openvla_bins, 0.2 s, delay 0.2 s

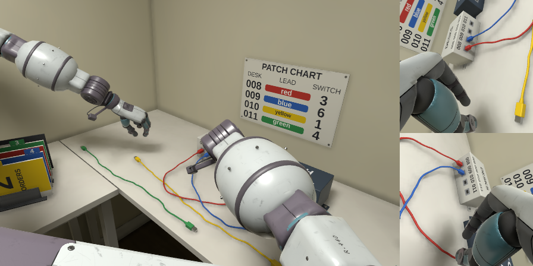R 111 147 824, 39 78 48, -10 -48 87, 9, tips 22 37 153, 24 78 155, 8 55 93. L -253 -1 1127, 6 63 77, -100 2 6, 9, tips 22 -38 153, 23 -79 155, 9 -55 93. Base. Camera 611, 1 -90 -44

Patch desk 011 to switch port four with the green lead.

108 132 119 127 153 139 18 128 128 128 128 128 128 128 128 128 92 126 133 128 105 116 18 128 128 128 128 128 128 128 128 128 128 128 128
